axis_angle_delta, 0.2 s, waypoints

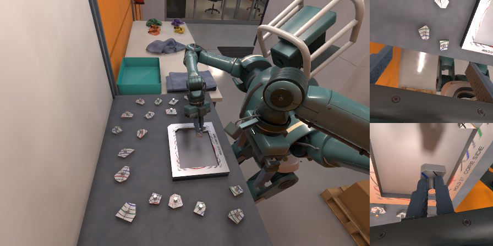R 324 -30 113, -13 32 -94, -91 -42 -2, 13. L 285 304 325, 0 0 -100, 0 -100 0, 110. Base. Camera 502 551 693, -14 -72 -68, -99 13 6

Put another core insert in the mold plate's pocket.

right position: -3.4 -2.8 -0.2; rotation: -0.07 -0.01 1.00 7.2; gripper: 0.0
left position: 0.0 0.0 0.0; rotation: 0.95 -0.28 0.10 0.1
